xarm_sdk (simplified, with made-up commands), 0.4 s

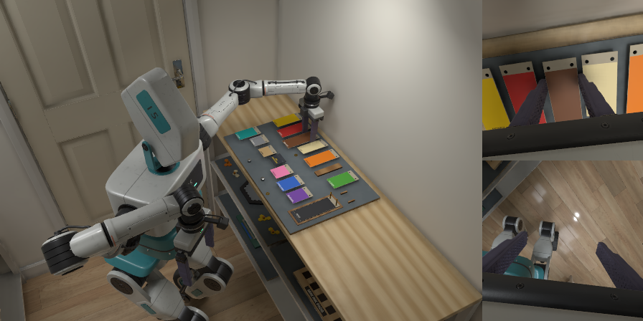R 297 -224 249, 0 0 -100, 0 -100 0, 128. L 361 684 32, 0 0 -100, 74 -67 0, 57. Base. Camera 726 -838 1308, -31 67 -68, 92 39 -3
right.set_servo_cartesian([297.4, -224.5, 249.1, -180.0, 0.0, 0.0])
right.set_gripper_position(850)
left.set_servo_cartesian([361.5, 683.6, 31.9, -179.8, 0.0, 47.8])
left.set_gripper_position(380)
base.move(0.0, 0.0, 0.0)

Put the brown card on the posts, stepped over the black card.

left.set_servo_cartesian([363.6, 677.9, 49.0, -179.8, -0.1, 47.8])
left.set_gripper_position(341)
